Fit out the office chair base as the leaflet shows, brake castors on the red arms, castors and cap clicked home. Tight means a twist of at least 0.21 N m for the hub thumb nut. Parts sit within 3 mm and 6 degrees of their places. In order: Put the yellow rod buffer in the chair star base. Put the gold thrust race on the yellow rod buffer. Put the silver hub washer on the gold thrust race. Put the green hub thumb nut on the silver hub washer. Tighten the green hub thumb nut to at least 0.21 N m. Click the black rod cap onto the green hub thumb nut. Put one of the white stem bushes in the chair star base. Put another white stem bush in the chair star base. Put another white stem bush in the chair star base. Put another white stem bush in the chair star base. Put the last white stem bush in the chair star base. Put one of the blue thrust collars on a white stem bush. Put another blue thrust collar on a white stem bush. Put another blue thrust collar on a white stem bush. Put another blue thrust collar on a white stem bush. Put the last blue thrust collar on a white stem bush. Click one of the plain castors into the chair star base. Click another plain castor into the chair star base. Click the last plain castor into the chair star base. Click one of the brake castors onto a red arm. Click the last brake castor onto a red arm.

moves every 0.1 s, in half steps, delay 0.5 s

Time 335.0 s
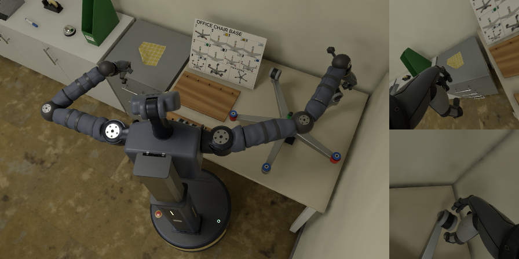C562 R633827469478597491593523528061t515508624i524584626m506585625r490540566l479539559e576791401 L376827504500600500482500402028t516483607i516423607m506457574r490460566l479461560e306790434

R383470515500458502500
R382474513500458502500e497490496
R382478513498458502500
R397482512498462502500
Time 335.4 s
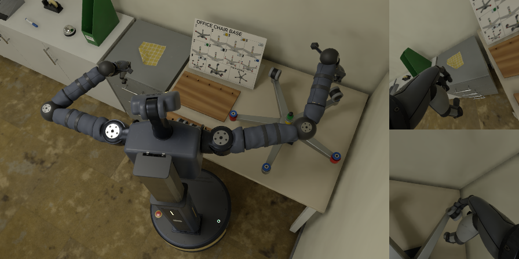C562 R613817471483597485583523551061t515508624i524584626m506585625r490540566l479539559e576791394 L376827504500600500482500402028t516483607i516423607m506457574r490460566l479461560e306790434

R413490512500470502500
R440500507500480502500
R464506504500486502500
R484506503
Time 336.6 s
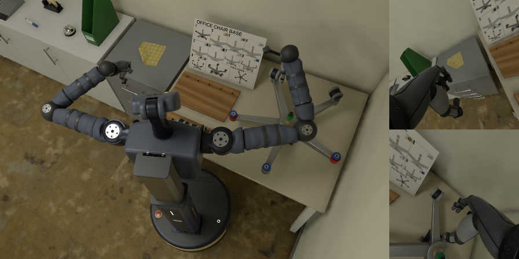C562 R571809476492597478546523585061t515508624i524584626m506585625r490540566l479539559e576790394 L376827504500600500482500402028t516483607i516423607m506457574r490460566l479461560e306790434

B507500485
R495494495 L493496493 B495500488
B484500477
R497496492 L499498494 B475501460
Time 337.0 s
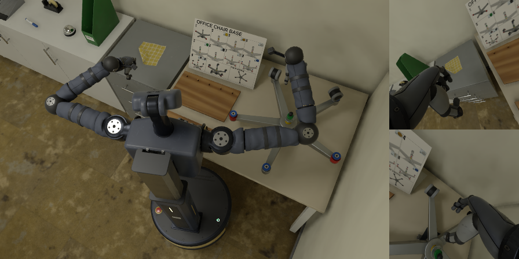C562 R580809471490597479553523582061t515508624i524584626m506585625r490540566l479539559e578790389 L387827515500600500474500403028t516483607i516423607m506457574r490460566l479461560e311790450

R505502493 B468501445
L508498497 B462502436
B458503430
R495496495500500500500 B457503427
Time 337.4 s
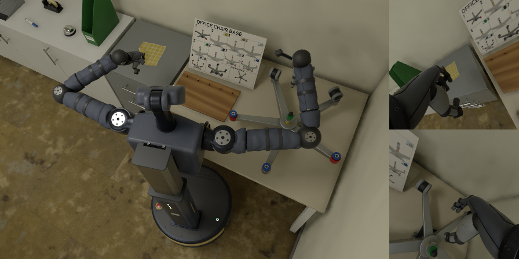C562 R584809464489597479557523579061t515508624i524584626m506585625r490540566l479539559e578789381 L393827517500600499469499405028t516483607i516423607m506457574r490460566l479461560e315790456

B458503430
B460502436
B465502444
B473501455
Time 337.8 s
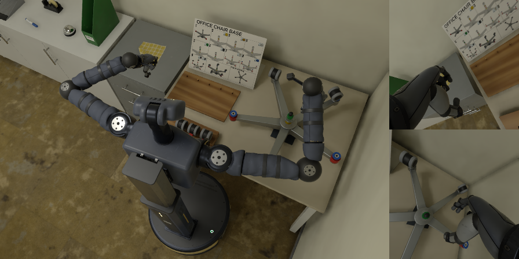C562 R591810420485597482571523567061t515508624i524584626m506585625r490540566l479539559e569790340 L414827508500600500452499412028t516483607i516423607m506457574r490460566l479461560e325790463

R499500504 B482501468
R501500508 L499502506 B491500485
R502502512
L499502504
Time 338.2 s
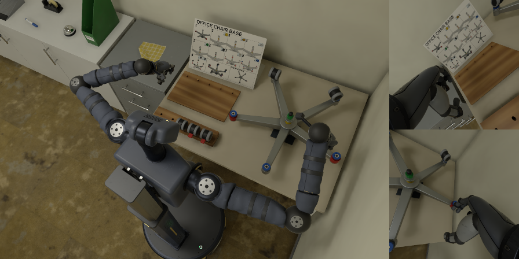C562 R587810369482597485583523550061t515508624i524584626m506585625r490540566l479539559e552790300 L433827493500600500435500424028t516483607i516423607m506457574r490460566l479461560e336790467

hold
hold
R499498496
L500500500
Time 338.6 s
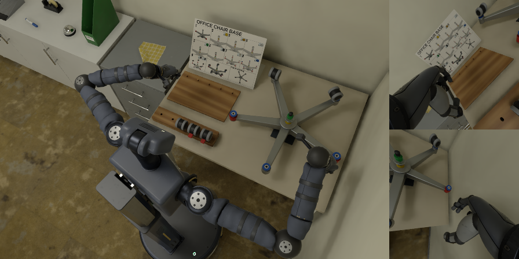C562 R586809360481597486585523547061t515508624i524584626m506585625r490540566l479539559e545790288 L436827490500600500431500427028t516483607i516423607m506457574r490460566l479461560e339790468

hold
hold
hold
R491492504500498500500t500501500
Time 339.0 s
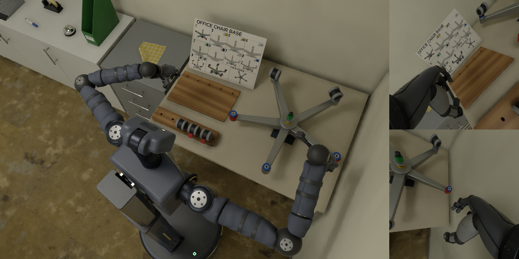C562 R586810361481597486585523547061t515508624i524584626m506585625r490540566l479539559e546790289 L436827490500600500432500427028t516483607i516423607m506457574r490460566l479461560e339790468

R478484514500496500500
R453482531500490500500
R429486543500486500500
R408494555502484500500
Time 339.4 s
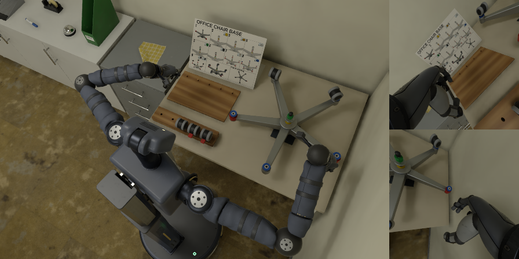C562 R586810361481597486585523547061t515508624i524584626m506585625r490540566l479539559e546790289 L436827490500600500432500427028t516483607i516423607m506457574r490460566l479461560e339790468

R396506563502482500500
R392516566502482502500
R390520568502482502500e516484542
R390522568502482502500
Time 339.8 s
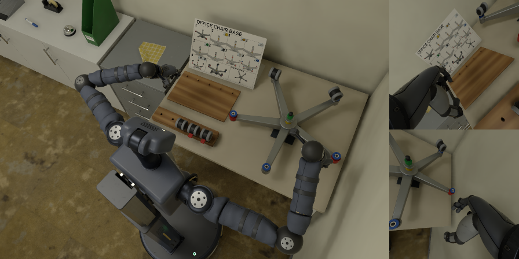C562 R577806367482597485582523552061t515509624i524584626m506585625r490540566l479539559e547788291 L436827490500600500432500427028t516483607i516423607m506457574r490460566l479461560e339790468

R390522568502482500500
R392526566500480502500
R392528566500480502500
R392530566502482502500e512482591
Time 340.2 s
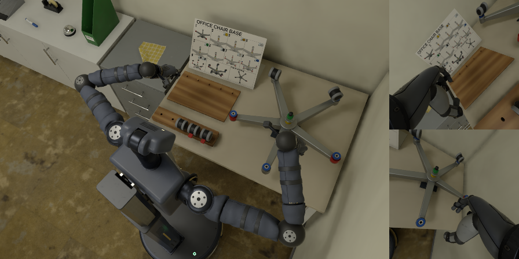C562 R554809381485597484574522563061t515509624i524584626m506585625r490540566l479539559e550786298 L436827490500600500432500427028t516483607i516423607m506457574r490460566l479461560e339790468

R392530566502482502500
R394530566502480502500
R394532566502480502500
R394534566502484502500
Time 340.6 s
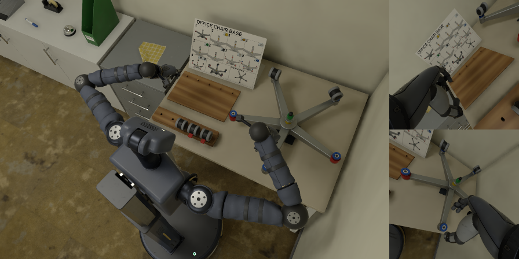C562 R531814395487598482565522573061t515509624i524584626m506585625r490540566l479539559e554783315 L436827490500600500432500427028t516483607i516423607m506457574r490460566l479461560e339790468

R394536566502486500500
R394536566e458494627
R394536564
R394538564
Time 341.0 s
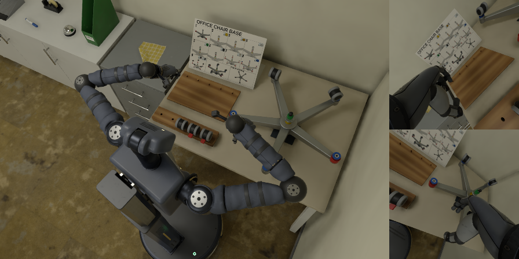C562 R509821409489598482554521582061t515509624i524584626m506585625r490540566l479539559e554781338 L436827490500600500432500427028t516483607i516423607m506457574r490460566l479461560e339790468

R396540563
R396542563
R398544563
R398546563
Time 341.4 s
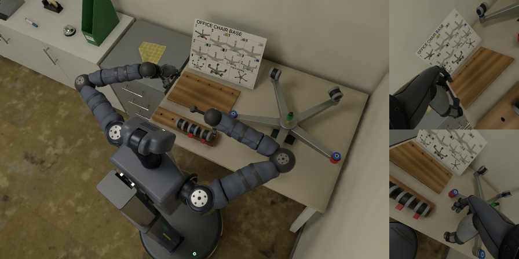C562 R486829424491598481549521585061t515509624i524584626m506585625r490540566l479539559e546780366 L436827490500600500432500427028t516483607i516423607m506457574r490460566l479461560e339790468

R401550560
R412552552
R429550543502498502500e434544542
R454538529e458556526
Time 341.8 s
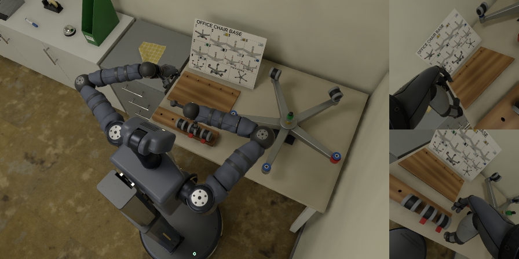C562 R464838437490598481549521585061t515509624i524584626m506585625r490540566l479539559e529783389 L436827490500600500432500427028t516483607i516423607m506457574r490460566l479461560e339790468

R476528514
R493514505
R498504502
hold
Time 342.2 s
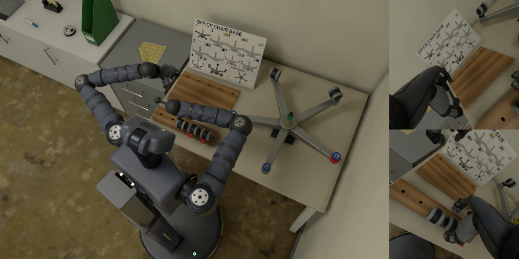C562 R445849449490598481548521585061t515509624i524584626m506585625r490540566l479539559e511789402 L436827490500600500432500427028t516483607i516423607m506457574r490460566l479461560e339790468

hold
R502512500
R502526498e504536497
R502544498e501568496
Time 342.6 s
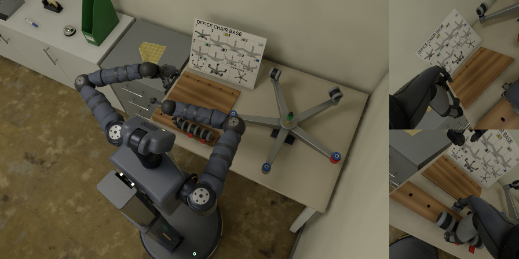C562 R442852451490598482548521585061t515509624i524584626m506585625r490540566l479539559e508795404 L436827490500600500432500427028t516483607i516423607m506457574r490460566l479461560e339790468

R502556500e497576494
R502550500e497554494
R500532500e497528496
R500516498
hold
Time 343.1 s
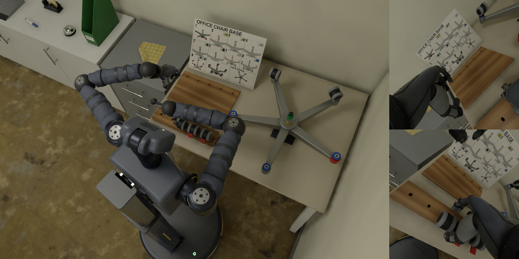C562 R442856451490598482548521585061t515509624i524584626m506585625r490540566l479539559e508802403 L436827490500600500432500427028t516483607i516423607m506457574r490460566l479461560e339790468

hold
hold
Rt500509500i500493500m501492500
Rt500513500i500489500m501488500
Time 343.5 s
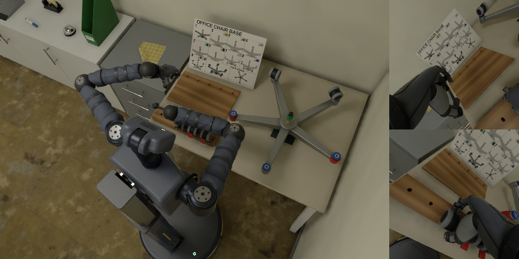C562 R442865451490598482548521585061t515509624i524584626m506585625r490540566l479539559e508810403 L436827490500600500432500427028t516483607i516423607m506457574r490460566l479461560e339790468

Rt500512500i500489500m500488500
Rt501500500i500500499m500499499
Rt501518497i499492498m499491497r500501499l500500499
Rt503537490i498483497m499483494r500500497l500500497
Rt505548481i497476494m499476491
